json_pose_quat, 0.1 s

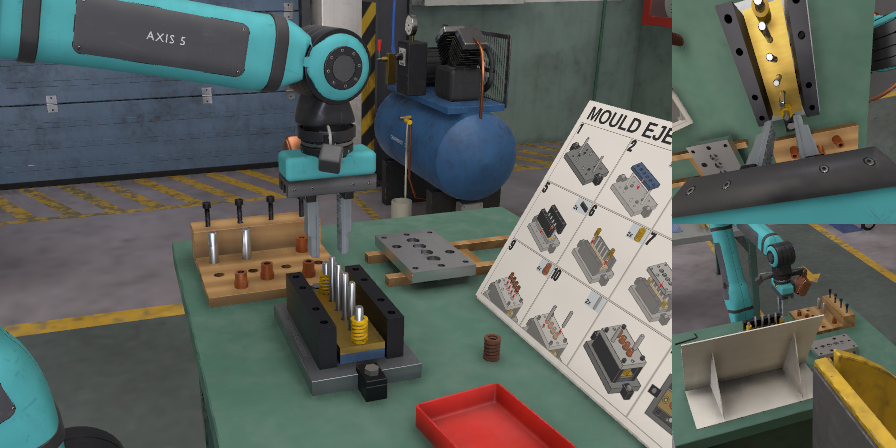R 389 67 104, 0 0 -100, -100 -2 0, 27. Camera 171 -744 431, 26 91 -34, 96 -27 -1
{"arm": {"position": [0.389, 0.067, 0.104], "rotation": [0.000, 0.713, -0.701, 0.003], "gripper": 0.027}}

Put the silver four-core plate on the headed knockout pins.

{"arm": {"position": [0.424, 0.091, 0.127], "rotation": [0.001, 0.713, -0.701, 0.002], "gripper": 0.067}}
